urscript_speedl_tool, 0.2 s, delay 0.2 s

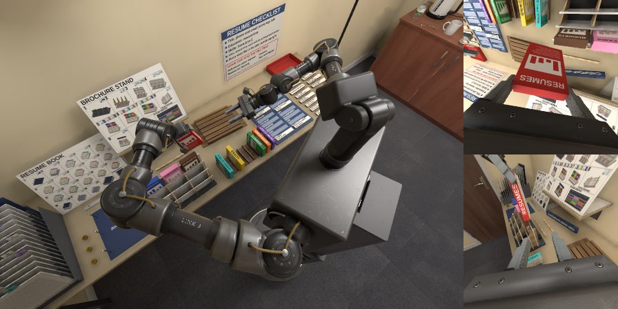R -34 824 670, -87 43 -24, -30 -7 95, 44. L -245 778 538, 7 84 54, -88 31 -36, 95. Base. Camera 1184, -3 87 49, 100 3 0

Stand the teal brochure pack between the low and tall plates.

speedl(in_tool([-0.012, -0.009, -0.003, -0.09, -0.05, 0.05]), a=5) # right
rq_move(186) # right
speedl(in_tool([0.127, 0.211, -0.120, -0.43, -0.03, -0.08]), a=5) # left
rq_move(58) # left
set_base([0.000, 0.000, 0.00])
